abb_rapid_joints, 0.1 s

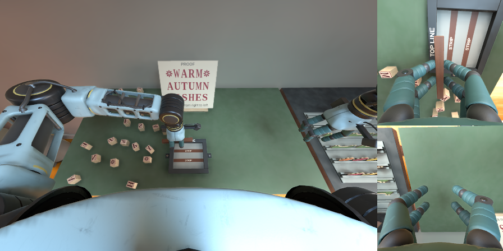R joints 122 110 -111 128 -92 104 110, 307 -431 194, 0 0 -100, 0 100 0, 44, tips 19 -30 131, 19 30 131, -19 30 131, -19 -30 131. L joints 80 30 -98 121 76 -84 95, 335 47 76, 1 1 -100, -100 -4 -1, 10, tips 19 12 131, 19 -14 131, -19 -13 131, -19 13 130. Torso joints 698. Base. Head 0 60. Camera 119 -2 581, 50 0 -87, 0 -100 0
T_ROB_R: MoveAbsJ [122.0,109.7,-110.5,128.0,-92.3,104.2,110.0], vmax, fine, tool0;
T_ROB_R: g_MoveTo 43.7;
T_ROB_R: Set_thumb [18.6,-29.8,131.0];
T_ROB_R: Set_index [18.6,30.1,131.2];
T_ROB_R: Set_middle [-18.6,30.1,131.2];
T_ROB_R: Set_ring [-18.6,-30.1,131.2];
T_ROB_L: MoveAbsJ [80.3,29.8,-98.4,120.8,75.6,-83.7,94.8], vmax, fine, tool0;
T_ROB_L: g_MoveTo 9.9;
T_ROB_L: Set_thumb [18.6,11.9,130.7];
T_ROB_L: Set_index [18.6,-14.1,130.5];
T_ROB_L: Set_middle [-18.6,-13.3,130.5];
T_ROB_L: Set_ring [-18.6,13.0,130.4];
Set_torso [697.9];
Set_base [0.0,0.0,0.0];
Set_head [-0.1,60.2];

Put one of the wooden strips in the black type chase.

T_ROB_R: MoveAbsJ [122.0,109.7,-110.6,128.1,-92.2,104.1,110.1], vmax, fine, tool0;
T_ROB_R: Set_thumb [18.6,-29.8,130.6];
T_ROB_R: Set_index [18.6,30.2,130.9];
T_ROB_R: Set_middle [-18.6,30.2,130.9];
T_ROB_R: Set_ring [-18.6,-30.1,130.9];
T_ROB_L: MoveAbsJ [77.1,20.1,-101.3,116.1,71.6,-81.7,98.8], vmax, fine, tool0;
T_ROB_L: g_MoveTo 0.0;
T_ROB_L: Set_thumb [18.6,4.2,127.7];
T_ROB_L: Set_index [18.6,-1.8,125.2];
T_ROB_L: Set_middle [-18.6,-2.4,126.2];
T_ROB_L: Set_ring [-18.6,2.2,126.2];
Set_base [0.0,-0.1,0.0];
Set_head [0.1,60.1];
